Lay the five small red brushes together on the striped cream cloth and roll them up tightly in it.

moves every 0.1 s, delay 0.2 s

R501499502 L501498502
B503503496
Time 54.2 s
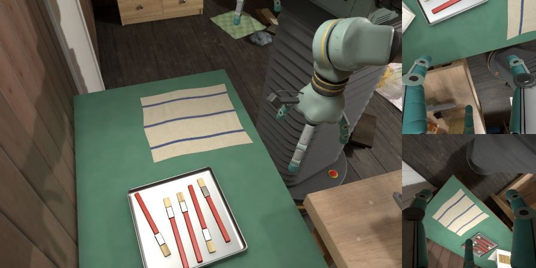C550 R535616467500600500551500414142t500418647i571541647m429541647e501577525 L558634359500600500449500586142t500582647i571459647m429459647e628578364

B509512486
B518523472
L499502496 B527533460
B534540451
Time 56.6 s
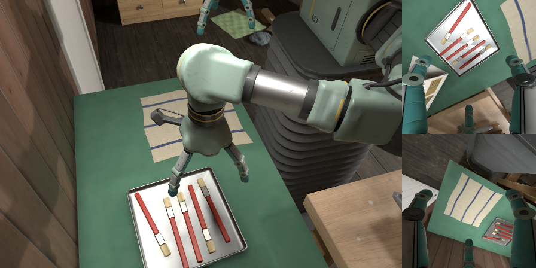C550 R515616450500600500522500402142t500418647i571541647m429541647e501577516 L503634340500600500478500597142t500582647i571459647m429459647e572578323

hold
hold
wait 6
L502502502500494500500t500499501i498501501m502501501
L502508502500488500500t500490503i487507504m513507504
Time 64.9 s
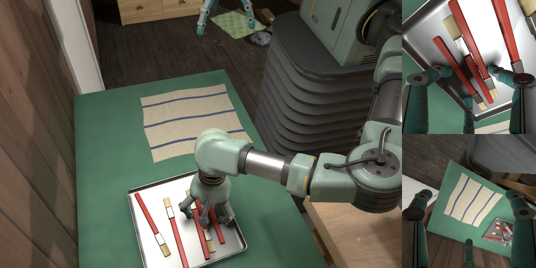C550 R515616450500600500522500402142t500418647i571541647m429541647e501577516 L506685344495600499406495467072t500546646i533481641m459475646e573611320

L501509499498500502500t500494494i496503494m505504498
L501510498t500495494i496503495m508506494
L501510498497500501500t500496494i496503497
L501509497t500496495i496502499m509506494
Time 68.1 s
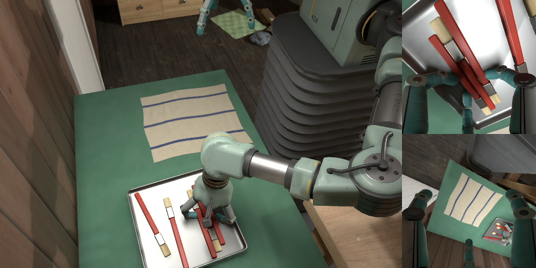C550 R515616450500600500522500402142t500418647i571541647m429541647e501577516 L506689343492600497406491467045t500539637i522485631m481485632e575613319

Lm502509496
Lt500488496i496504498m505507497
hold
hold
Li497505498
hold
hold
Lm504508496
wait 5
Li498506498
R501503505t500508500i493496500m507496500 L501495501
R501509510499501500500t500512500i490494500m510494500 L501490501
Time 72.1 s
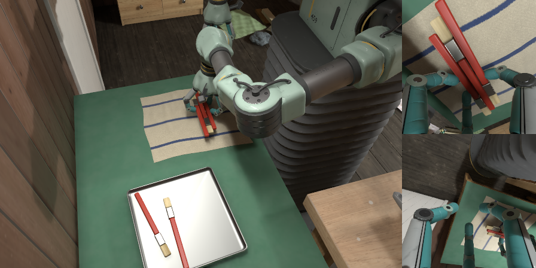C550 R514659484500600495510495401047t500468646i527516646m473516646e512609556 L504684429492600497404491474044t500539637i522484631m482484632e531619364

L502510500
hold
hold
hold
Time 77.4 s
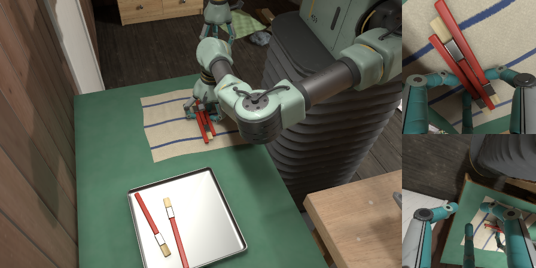C550 R514658484500600495509495401048t500468646i528516647m472516647e512609556 L504689429492600497404491474044t500539637i521484631m482484632e532622364

L502496500t500503502i502499500m498499500
L501495500t500504504i504498501m496498500
L501495499t500505505i506497505m493497501
L501494499t500509508i511495513m486495513
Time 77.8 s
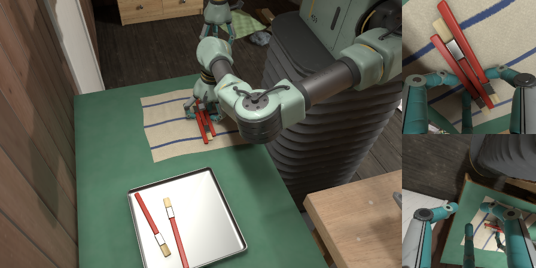C550 R514658484500600495509495401048t500468646i528516647m472516647e512609556 L505688429491600497404491474050t500543640i524483632m479482632e532622364

L501491499t500515506i519491513m477491514
L501486499t500517503i523489509m474489511
L502478499t500514500i524489504m476489504
L501471497t500506499i514493501m484493501
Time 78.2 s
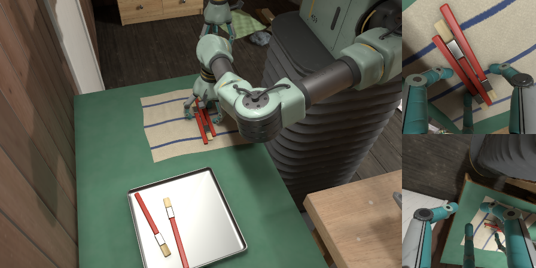C550 R514658484500600495509495401048t500468646i528516647m472516647e512609556 L504686429491600497404491474087t500557647i541474646m459474646e532620364

L499468488500499500500t500502500m493497500
L496470476i501500500
L492480460501498499500
L490489448501497498500
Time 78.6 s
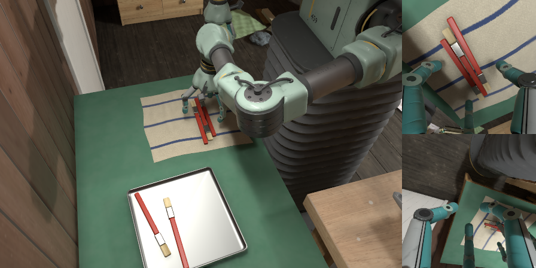C550 R514658484500600495509495401048t500468646i528516647m472516647e512609556 L503675424491600497404491473112t500564647i555468647m444468647e532613361

L488495440501497498500
L488497438500497498500
L487497437500497499500
L487497438500496499500
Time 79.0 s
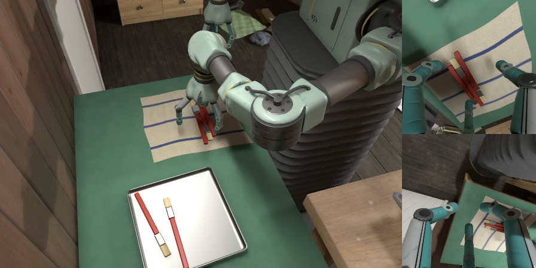C550 R514658483500600495509495401048t500468646i528516647m472516647e512609556 L499673404494600498405494470112t500564647i555468647m444468647e540610348

L487497438501496499500
L488497438501496499500
L488497438500497499500
L487497438500497499500
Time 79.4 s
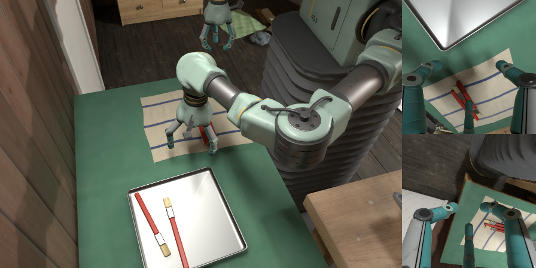C550 R514658484500600495509495401048t500468646i528516647m472516647e512609556 L494673385495600499406495466112t500564647i555468647m444468647e548608337

L487497439500497498500
L487497439500496498500
L488497439500496499500
L488497439500497499500
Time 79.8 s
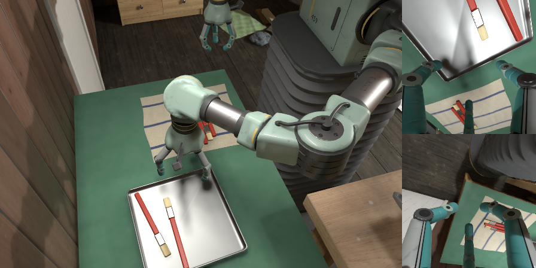C550 R514658483500600495509495401048t500468646i528516647m472516647e512609556 L489672361498600499408498462112t500564647i555468647m444468647e554606332

L488497442500497499500
L490497447500497499500
L492497459
L495497471500498500500
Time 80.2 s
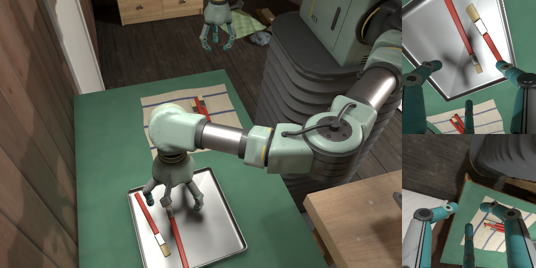C550 R514658483500600495509495401048t500468646i528516647m472516647e512609556 L484672341500600500409500458112t500564647i555468647m444468647e555605331

L498498485
hold
hold
hold
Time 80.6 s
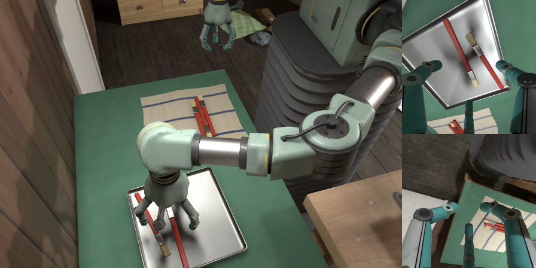C550 R514658483500600495509495401048t500468646i528516647m472516647e512609556 L483672336500600500410500457112t500564647i555468647m444468647e554604332

hold
hold
L501498502
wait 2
L501498502
hold
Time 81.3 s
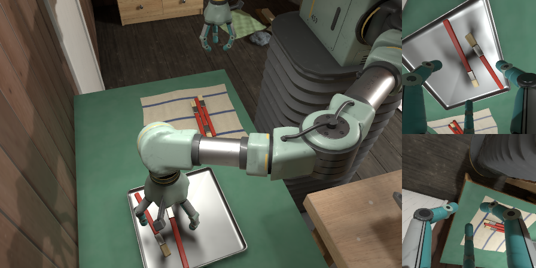C550 R514658483500600495509495401048t500468646i528516647m472516647e512609556 L483671336500600500410500457112t500564647i555468647m444468647e554604332

hold
L504504502501501498500
L508509502501501496500
L512517503502501495500
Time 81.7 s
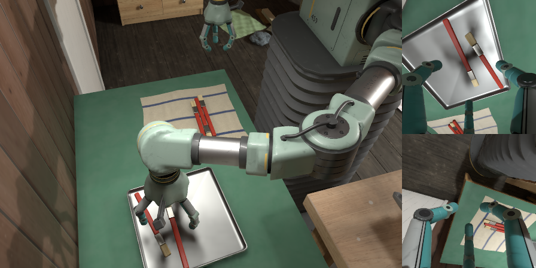C550 R514658483500600495509495401048t500468646i528516647m472516647e512609556 L484672336501600500409501458112t500564647i555468647m444468647e554604332

L513520504503501494500
L511519503
L507515503502500497500
L504511501
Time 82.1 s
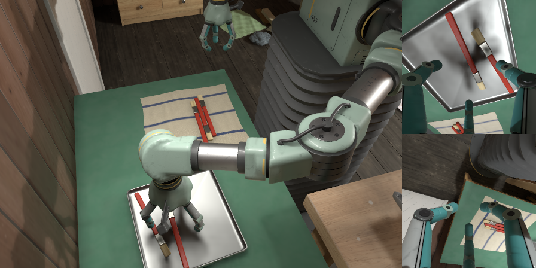C550 R514658483500600495509495401048t500468646i528516647m472516647e512609556 L487678337507600503409507459112t500564647i555468647m444468647e553607333

L502509501500500499500
L502505500
L503502499
L505501496
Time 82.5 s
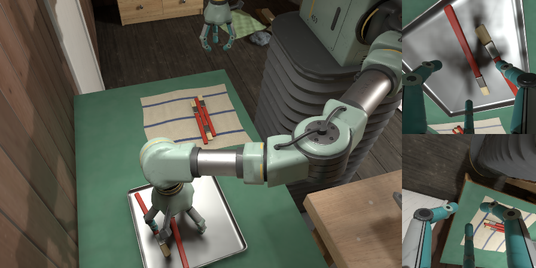C550 R514658483500600495509495401048t500468646i528516647m472516647e512609556 L488682337508600503409508459112t500564647i555468647m444468647e553609333

L507501492
L509501488
L510501486
L511501486t500500499
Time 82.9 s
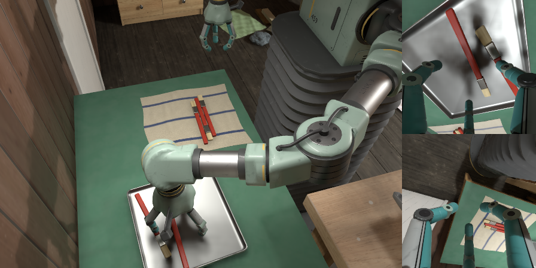C550 R514658484500600495509495401048t500468646i528516647m472516647e512609556 L489682335507600503409508459112t500564647i555468647m444468647e554609332

L510501488
L508501491
L506499494t500499500
L504495497
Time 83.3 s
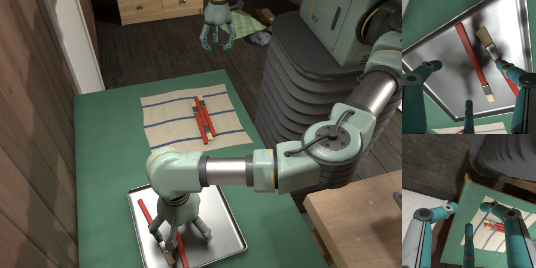C550 R514658483500600495509495401048t500468646i528516647m472516647e512609556 L491682331507600503409508459113t500565646i555468647m444468647e557609330

L501491499500500500500t500499501
L493489503499500502500
L486491505498500505500
L482494507497500506500
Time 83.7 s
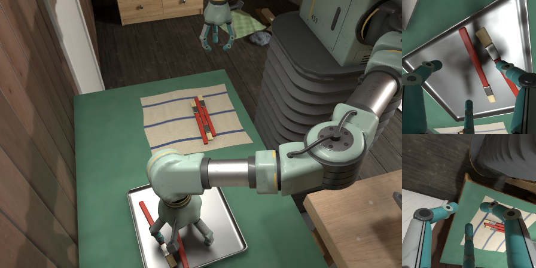C550 R514658483500600495509495401048t500468646i528516647m472516647e512609556 L491680330507600503409507459112t500564647i555468647m444468647e557608329

L483497506497500506500
L489498505
L495498502
hold
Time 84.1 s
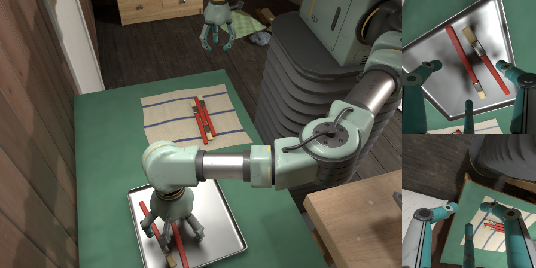C550 R514658483500600495509495401048t500468646i528516647m472516647e512609556 L485679332501600500409501459112t500564647i555468647m444468647e555608331

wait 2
L501502502500499501500
L500507503
L500510503
L500510503
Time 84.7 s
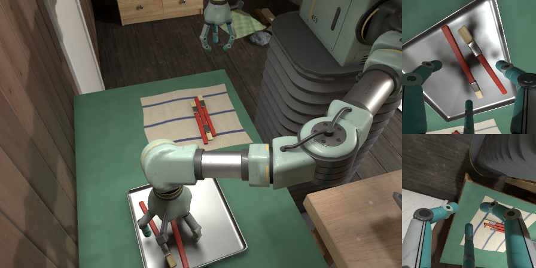C550 R514658483500600495509495401048t500468646i528516647m472516647e512609556 L485680332500600500409500458112t500564647i555468647m444468647e555609331

L501510502
L501508502
L501505501
hold
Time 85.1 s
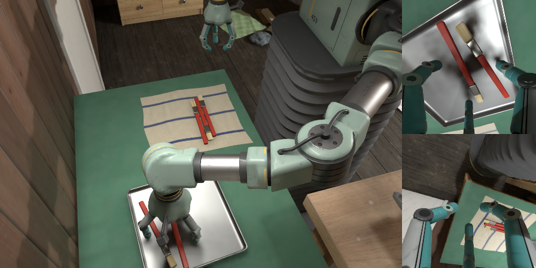C550 R514658483500600495509495401048t500468646i528516647m472516647e512609556 L484684333500600500409500458112t500564647i555468647m444468647e554611332

hold
hold
L502500500t500496500i497502500m503502500
L502501500i496502500m504502500
Lt500496500i496502500
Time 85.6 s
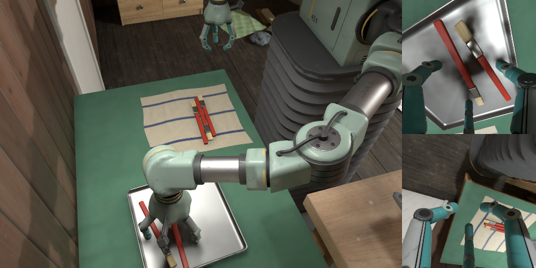C550 R514658483500600495509495401048t500468646i528516647m472516647e512609556 L484685333500600500409500458111t500563647i555469647m445468647e554612332

L501500501i496502500m504502500
Lt500498500i496502500m504502500
Lt500498500i495502500m504502500
Lt500497500i495503500m504503500
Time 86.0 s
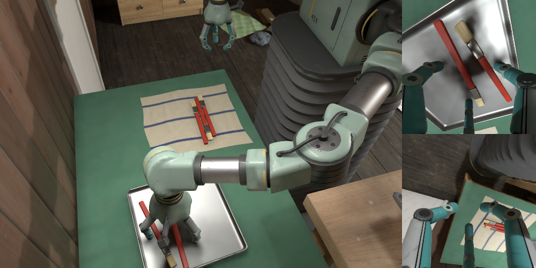C550 R514658483500600495509495401048t500468646i528516647m472516647e512609556 L484685333500600500409500458102t500559647i551471646m449470647e554612332

Lt500497500i495503500m504503500
Lt500497500i495503500m504503500
Li495503500m504503500
Lt500498500i495503500m505503500
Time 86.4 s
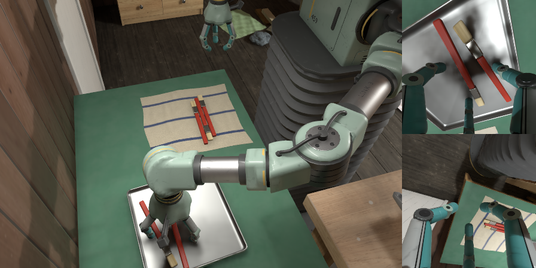C550 R514658483500600495509495401048t500468646i528516647m472516647e512609556 L484686333500600500409500458094t500555647i547473646m452473646e554612333

Lt500497500i495503500
Lt500497500i495503500m505502500
Lt500496500i495503500m505502500
L501501500t500495500m505503500
L501502500t500495500i496503499m504503500
